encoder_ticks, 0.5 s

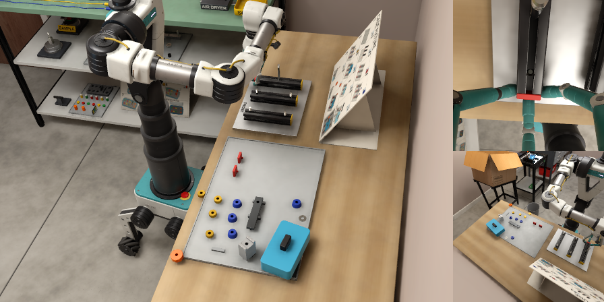R joints 81 -5 -89 88 -97 92 22, 332 215 34, -7 -1 -100, -32 -95 3, 15, tips 0 -21 200, 16 13 200, -1 0 196. Torso joints 358. Base. Camera 1021 -1274 1375, -34 60 -72, 91 40 -9
2968,1989,1040,3051,943,3097,2295,15,0,-21,200,16,13,200,-1,0,196,358,0,0,2048

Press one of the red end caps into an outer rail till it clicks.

2969,1990,1039,3049,943,3096,2293,15,0,-19,199,21,3,198,1,-1,196,358,0,0,2048
